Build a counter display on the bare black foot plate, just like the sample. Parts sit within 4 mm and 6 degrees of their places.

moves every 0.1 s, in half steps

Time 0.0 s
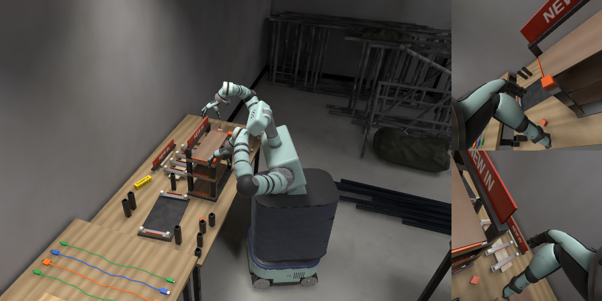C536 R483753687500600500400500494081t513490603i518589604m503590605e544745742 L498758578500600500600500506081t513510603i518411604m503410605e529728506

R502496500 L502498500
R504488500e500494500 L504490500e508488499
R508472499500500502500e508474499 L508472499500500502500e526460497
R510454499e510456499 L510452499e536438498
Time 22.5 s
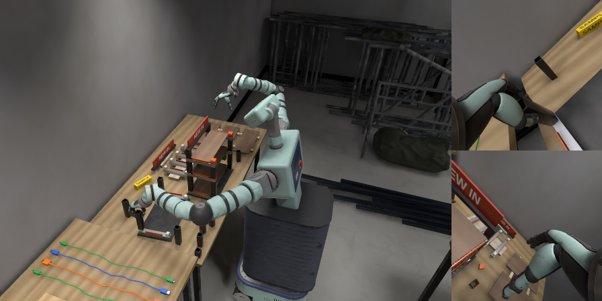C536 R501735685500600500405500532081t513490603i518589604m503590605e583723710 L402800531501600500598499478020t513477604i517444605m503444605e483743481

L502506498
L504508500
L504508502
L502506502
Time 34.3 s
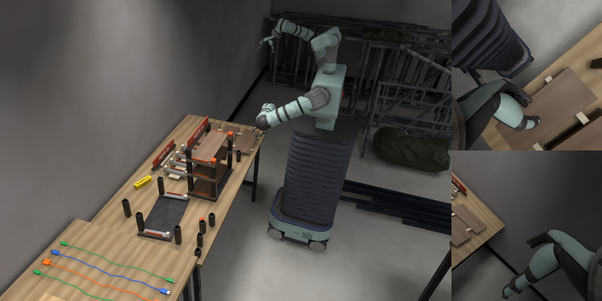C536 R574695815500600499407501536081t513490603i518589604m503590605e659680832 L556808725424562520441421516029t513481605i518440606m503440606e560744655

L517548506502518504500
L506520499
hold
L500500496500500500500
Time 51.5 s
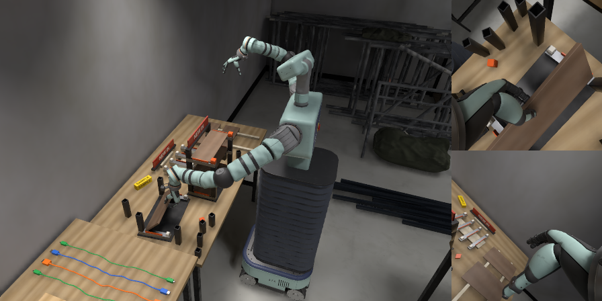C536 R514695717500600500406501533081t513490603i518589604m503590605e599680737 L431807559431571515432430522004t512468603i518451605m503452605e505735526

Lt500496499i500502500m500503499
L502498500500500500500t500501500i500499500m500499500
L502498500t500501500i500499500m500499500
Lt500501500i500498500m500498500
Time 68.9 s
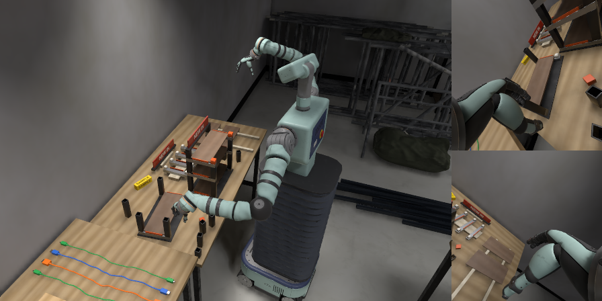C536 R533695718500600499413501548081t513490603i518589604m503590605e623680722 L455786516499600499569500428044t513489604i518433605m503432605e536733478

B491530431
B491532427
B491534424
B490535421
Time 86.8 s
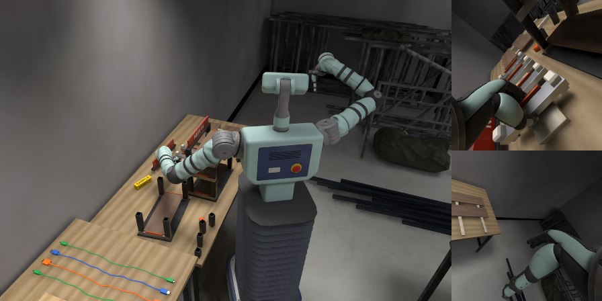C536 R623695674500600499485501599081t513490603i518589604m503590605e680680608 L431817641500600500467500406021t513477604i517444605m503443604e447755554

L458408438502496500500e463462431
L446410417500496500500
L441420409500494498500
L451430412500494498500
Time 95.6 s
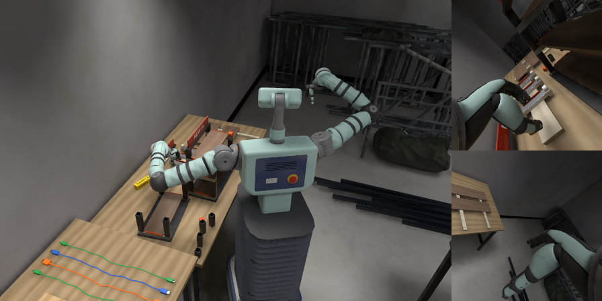C536 R623715674500600500485500599081t513490603i518589604m503590605e682700610 L435797634512599508468511406044t512488604i517433605m503432605e432749534

L513560615495512511500e503552630
L515554613493504515500e512544625
L516544599491498515500e521534610
L516532577493496513500
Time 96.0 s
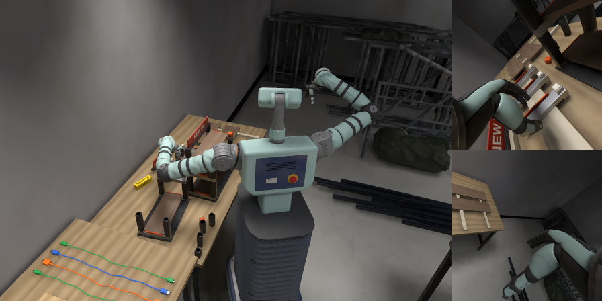C536 R623715674500600499485501599081t513490603i518589604m503590605e682700609 L437808657503600501465502406044t512488604i517433605m503432605e434758560

L510516543497496510500
L505504514
L502498502
hold
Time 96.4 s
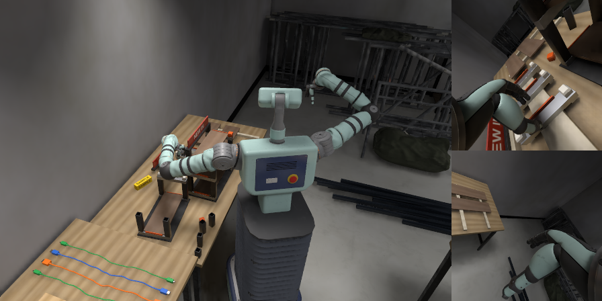C536 R623715673500600500485500599081t513490603i518589604m503590605e682700609 L438810660500600500466500406044t512488604i517433605m503432605e436760567

L500500500
hold
L502498500
hold
hold
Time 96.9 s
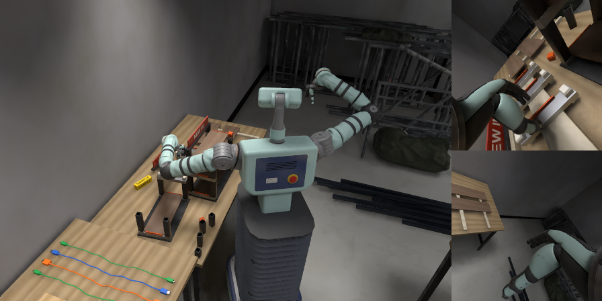C536 R623715674500600499485501599081t513490603i518589604m503590605e682700609 L438810661500600501466500406044t512488604i517433605m503432605e436760567

L502512498t500499500i500501500m500501500
L502530498t500496500i500505500m500504500
L500540498
L500544498t501497500i500501500m500500501
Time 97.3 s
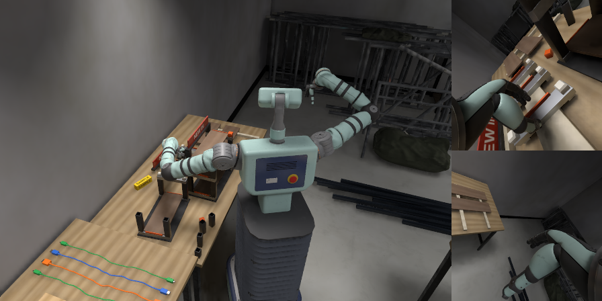C536 R623715673500600499485501599081t513490603i518589604m503590605e682700609 L438816661500600500466500406038t512486604i517436605m503435605e438763568

L500540498t501492499i500503500m500501500
L502532498t500497500i500503500m500504500
L502516498t500493500i500509500m500510500
Lt500491500i500511500m500512500
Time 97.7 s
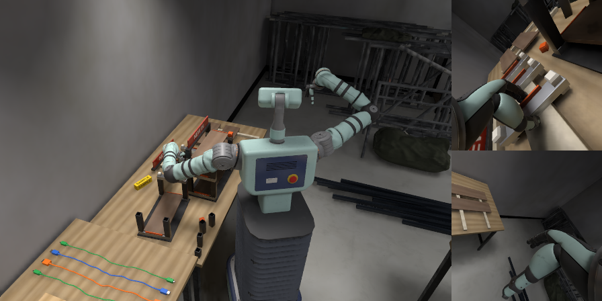C536 R623715673500600499485501599081t513490603i518589604m503590605e682700609 L438823661500600501466501406028t513480604i517441605m503439605e441766569

Lt500495500i500506500m500506500
Lt500497499i500500499m500498499
Lt501490497i500504498m500499498
Lt501486495i500507497m500501498
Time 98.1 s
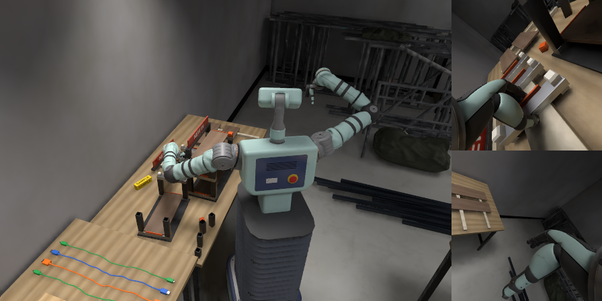C536 R623715673500600499485501599081t513490603i518589604m503590605e682700609 L438824661500600500466500406022t513477604i517443605m503442605e441766569

Lt501488497m500503499
Lt501487496i500511497m500506499
Lt501487497
hold
L500492498
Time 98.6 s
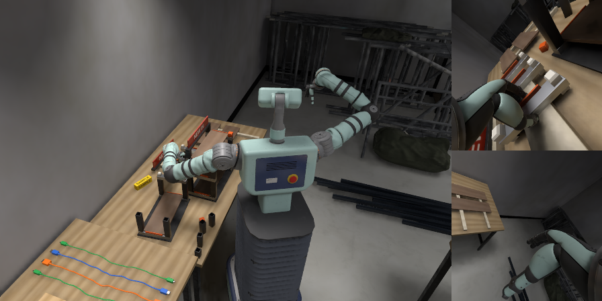C536 R623715673500600499485501599081t513490603i518589604m503590605e682700609 L438824661500600501466500406021t513477604i518444605m503444605e441766569

L500476498
L500454500500496500500
L494426501500482500500
L486406501500468500500
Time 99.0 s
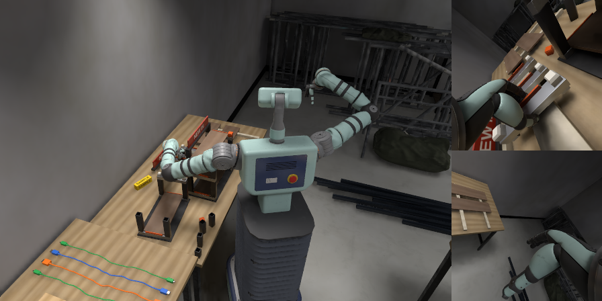C536 R623715674500600499485501599081t513490603i518589604m503590605e682700609 L437815661500600500472500404021t513477604i518445605m503444605e437762567

L480406502500456500500
L474414503500446500500
L472418505502442500500
L474422505502442500500t502485496i499509498
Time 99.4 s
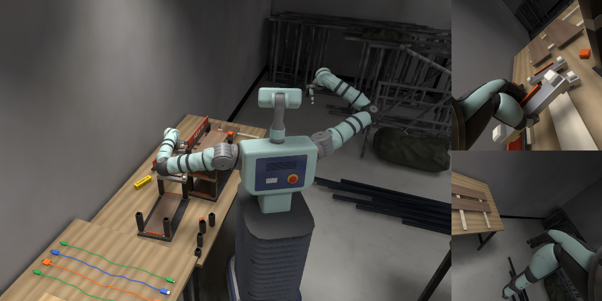C536 R623715673500600499485501599081t513490603i518589604m503590605e682700609 L432796662499600500510500400021t513477604i518445605m503444605e432751565

L474422505500442498500
L474422505500444498500e496474524
L476424504502446500500e499476528
L478430504502448502500
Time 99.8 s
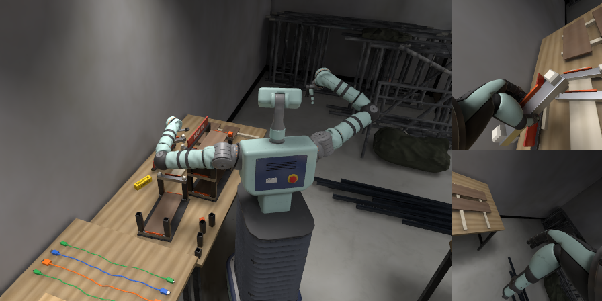C536 R623715674500600499485501599081t513490603i518589604m503590605e682700609 L426780663500600500550500413020t513477604i518444605m503444605e431744569

L482444502500460500500
L488460499500474500500
L496480498500486500500
L500490498
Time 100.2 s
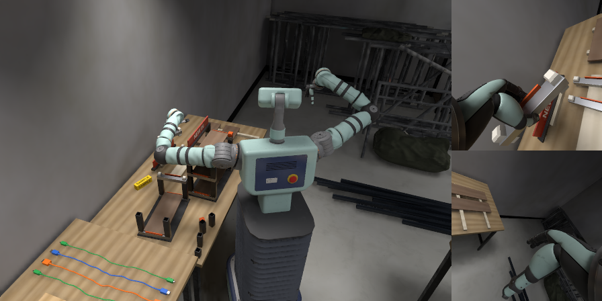C536 R623715674500600499485501599081t513490603i518589604m503590605e682700609 L423772664499600500568501426020t513477604i518444605m503444605e431740572

hold
hold
L502496498
B501498504
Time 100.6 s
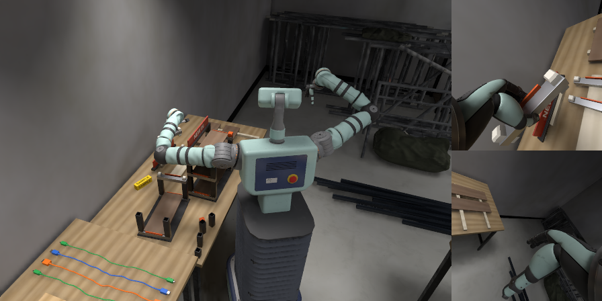C536 R623715674500600499485501599081t513490603i518589604m503590605e682700609 L423772664499600500568501427020t513477604i518444605m503444605e431740572

B502494513
B504490522
B506486531
B507482539
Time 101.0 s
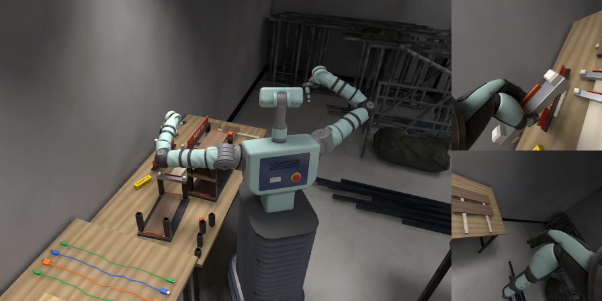C536 R617715680500600499478501597081t513490603i518589604m503590605e681700619 L419772655500600500573500432020t513477604i518444605m503444605e433740567

B508479547
B510476554
B512473561
L502496500 B513470567
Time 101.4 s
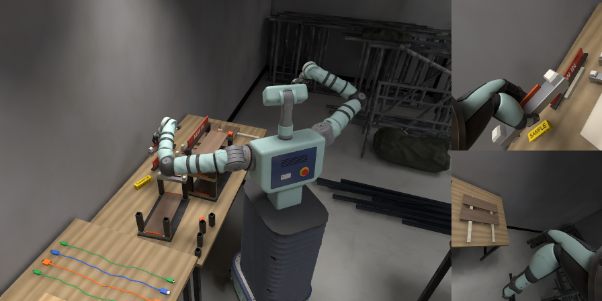C536 R603715694500600500461501592081t513490603i518589604m503590605e677700643 L412772635499600500584501446020t513477604i518444605m503444605e441740551

B514468571
B515467575
B515466578
B516465580
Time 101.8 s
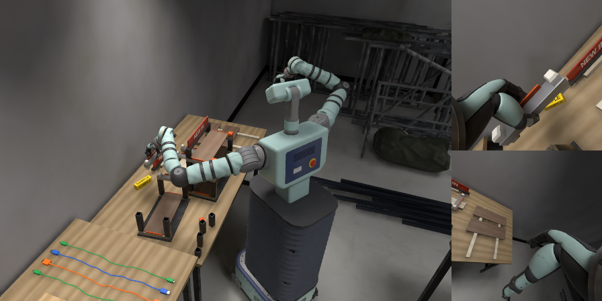C536 R585715707500600499443501582081t513490603i518589604m503590605e666700675 L409772611499600500593501463020t513477604i518444605m503444605e456740532

B516464581
Lt500486496i500510497 B516464581
B516465579
B515466576
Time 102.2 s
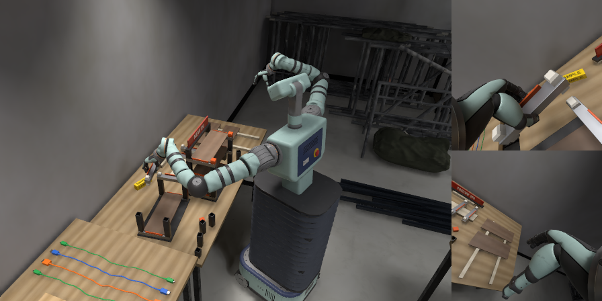C536 R556715718500600499423501564081t513490603i518589604m503590605e645700706 L413772578499600500600501490020t513477604i518444605m503443605e477740516

B514468573
B513470569
B513472564
B511474558
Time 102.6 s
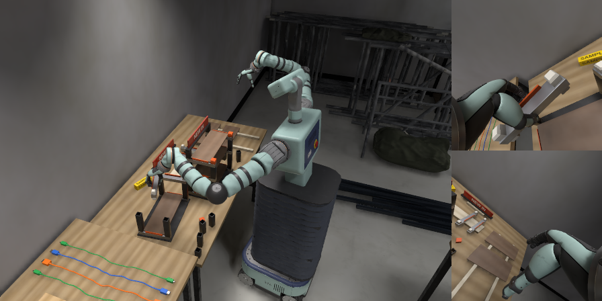C536 R532715721500600500412501547081t513490603i518589604m503590605e621700728 L421772554499600500599501511020t512477604i518444605m503443605e497740507

B509477551
B508481543
B507485534
B505488526
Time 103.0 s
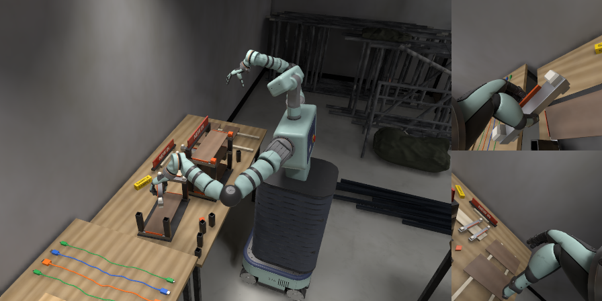C536 R519715721500600500407501536081t513490603i518589604m503590605e604700739 L428772543499600500598501522020t512477604i518444605m503443605e511740503

B503492518
B501496509
hold
hold
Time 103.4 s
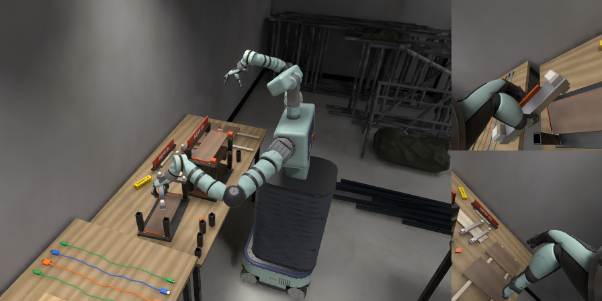C536 R516715720500600500406501533081t513490603i518589604m503590605e600700742 L430772539499600500597501525020t512477604i518444605m503443605e515740503

hold
hold
hold
hold
